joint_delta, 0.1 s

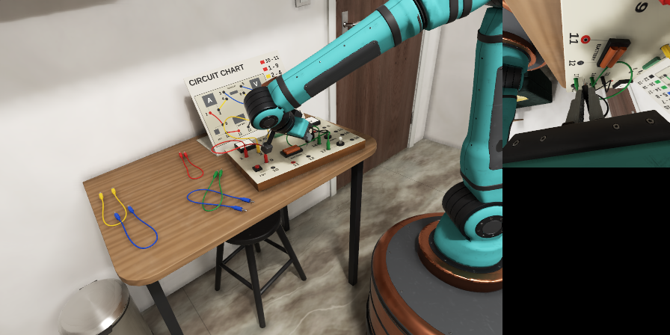R joints -76 1 116 -34 96 137, 291 421 867, 43 -59 -68, 81 59 0, 10. Base. Camera -513 671 1298, 85 -8 -52, -18 -97 -15

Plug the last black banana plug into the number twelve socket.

R500510518504475515490 B500500500
